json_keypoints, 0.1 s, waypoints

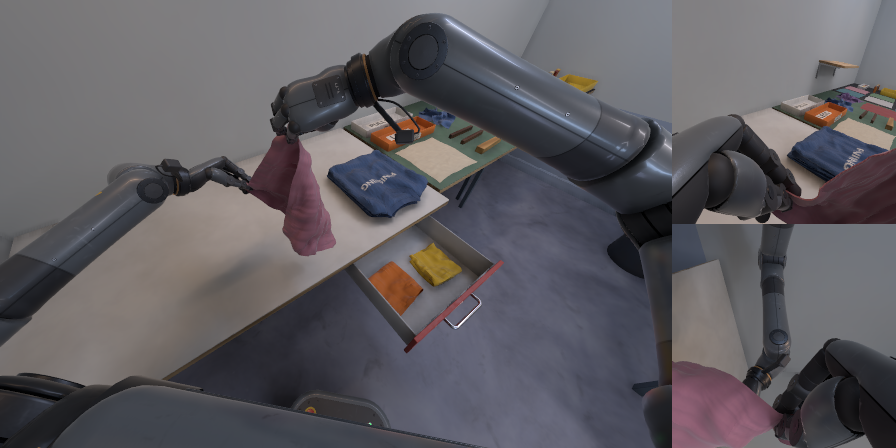R 499 147 1237, 46 59 -66, -68 71 16, 0, tips 12 44 123, 24 48 124, 6 54 128, -13 48 121. L 554 304 1060, 19 -73 -65, -98 -15 -12, 0, tips 12 -47 123, 24 -50 125, 6 -57 127, -13 -48 121. Base. Head 9 49. Camera 127 12 1437, 65 10 -75, 15 -99 0
{"right": {"points": [443.3, 76.0, 1315.7, 505.6, 140.3, 1235.1, 491.9, 154.5, 1238.4], "thumb": [11.6, 44.1, 122.5], "index": [23.6, 48.3, 124.2], "middle": [5.6, 54.0, 127.6], "ring": [-12.6, 47.6, 121.0]}, "left": {"points": [531.1, 392.4, 1137.8, 544.0, 302.8, 1058.4, 563.6, 305.7, 1060.8], "thumb": [12.1, -47.5, 122.8], "index": [23.7, -50.3, 124.8], "middle": [5.6, -57.1, 127.1], "ring": [-12.6, -48.0, 121.3]}, "base": [0.0, 0.0, 0.000], "head": [0.150, 0.849]}

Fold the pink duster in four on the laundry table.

{"right": {"points": [442.1, 71.2, 1316.1, 503.8, 134.9, 1234.7, 489.6, 149.7, 1238.1], "thumb": [23.1, 79.8, 101.9], "index": [21.8, 25.7, 112.0], "middle": [5.6, 36.4, 117.9], "ring": [-13.1, 48.3, 121.0]}, "left": {"points": [542.7, 390.3, 1150.0, 550.6, 303.8, 1066.7, 570.4, 305.3, 1069.4], "thumb": [22.7, -84.2, 101.2], "index": [22.0, -27.4, 112.8], "middle": [5.6, -38.6, 117.5], "ring": [-12.2, -48.5, 121.3]}, "base": [-0.2, 0.0, 0.000], "head": [0.158, 0.843]}
